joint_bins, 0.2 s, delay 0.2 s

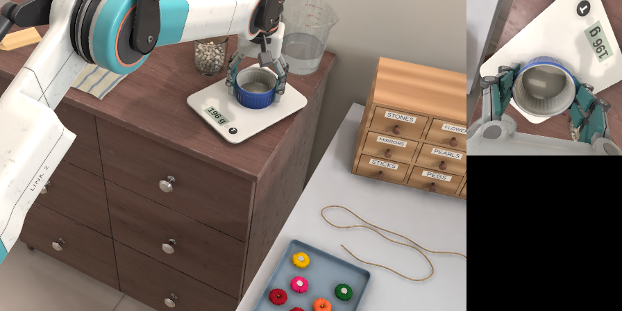R joints 21 66 117 0 90 -21, 807 -290 906, 0 0 -100, 0 100 0, 85. Torso joints 158. Camera -205 -369 1784, 67 8 -74, 17 -98 6

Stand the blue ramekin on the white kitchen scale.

128 128 128 128 128 128 237 128
